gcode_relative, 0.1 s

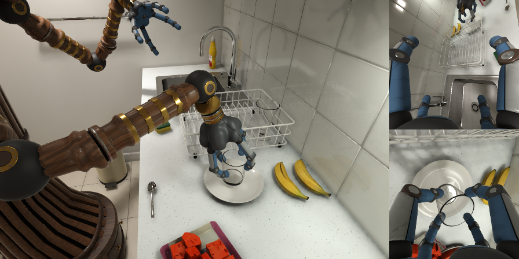R 838 -379 95, 38 -5 -93, 57 -77 27, 73, tips 0 -45 178, 47 -1 178, 0 48 178, -46 0 178. L 662 188 377, 57 -65 -50, -79 -61 -9, 195, tips 0 110 179, 110 0 179, 0 -110 179, -110 0 179. Camera 626 -898 593, 14 82 -56, 98 -18 -1

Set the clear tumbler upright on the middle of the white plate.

T1 G91 G1 X0.3 Y-0.1 Z-2.3 A0.0 B0.0 C0.0 S58.5
